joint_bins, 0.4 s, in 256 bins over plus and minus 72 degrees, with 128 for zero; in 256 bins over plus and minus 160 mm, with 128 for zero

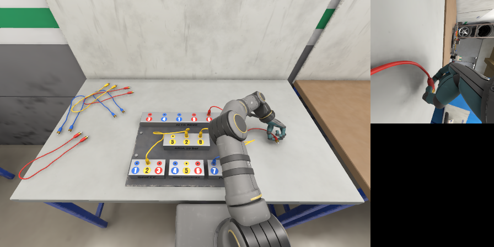R joints -15 70 -55 71 -1 72 50, 442 -251 21, -66 -6 -75, 9 -100 0, 3, tips 16 27 90, 15 48 92, 6 38 53. Torso joints 523. Base. Head 0 50. Camera 17 159 651, 64 0 -77, 0 -100 0

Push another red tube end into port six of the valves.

124 123 128 148 134 132 140 0 127 127 128 128 127 127 128 128 128 128 128 128 128 128 128
